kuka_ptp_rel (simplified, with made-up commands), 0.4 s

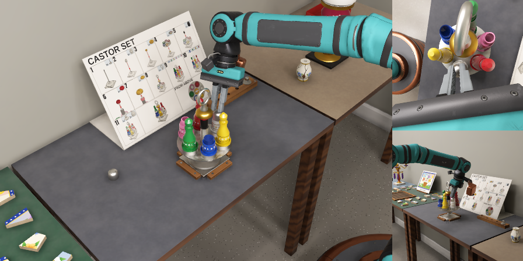R joints -26 3 101 21 82 71, 567 337 176, -25 28 -93, 76 65 0, 10. Camera -358 830 1009, 68 -31 -66, -43 -90 -2

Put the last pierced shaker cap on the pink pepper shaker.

PTP_REL {A1 1.23, A2 2.02, A3 -6.82, A4 -1.54, A5 7.96, A6 -7.07}
